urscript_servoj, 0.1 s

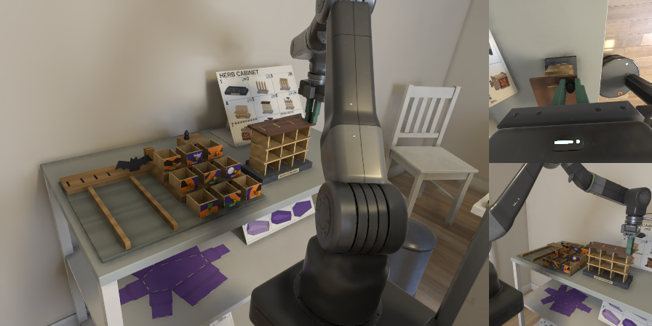R joints 37 48 57 0 75 53, 521 -422 184, 0 1 -100, -100 0 0, 17. Torso joints 468. Base. Camera -162 448 547, 68 -58 -45, -62 -78 7
servoj([0.6385, 0.8394, 0.9993, 0.0061, 1.3053, 0.9322])
rq_move(216)
set_torso([0.468])
set_base([0.000, 0.000, 0.0000])

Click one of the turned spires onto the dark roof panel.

servoj([0.6392, 0.8330, 0.9965, 0.0087, 1.3141, 0.9311])
rq_move(255)
